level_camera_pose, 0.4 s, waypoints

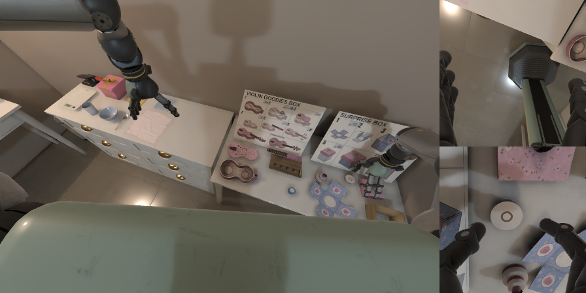R 719 730 250, -1 99 -11, -9 -11 -99, 62, tips 0 -41 145, 23 103 129, 0 39 147, -23 103 129. L -238 404 386, 0 100 0, 100 0 -6, 126, tips 0 76 145, 23 -74 147, 0 -74 147, -23 -74 147. Base. Camera 798, 0 86 51, 100 0 0
R680683313499599489491489401062t500500500i500500500m500500500r500500500 L440601346500600500600500494126t500500500i500500500m500500500r500500500 B500500500

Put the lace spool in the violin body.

R678694314499599489492489401062t500501500 L440601347
